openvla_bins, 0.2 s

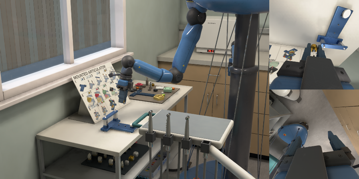R 777 -125 2739, 1 96 29, 82 -17 55, 94. L -70 61 2004, -15 96 24, -40 17 -90, 24. Base. Camera 1563, -1 -96 -29

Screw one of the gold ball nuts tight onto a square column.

128 128 128 128 128 128 255 110 135 95 134 101 113 2 128 128 128
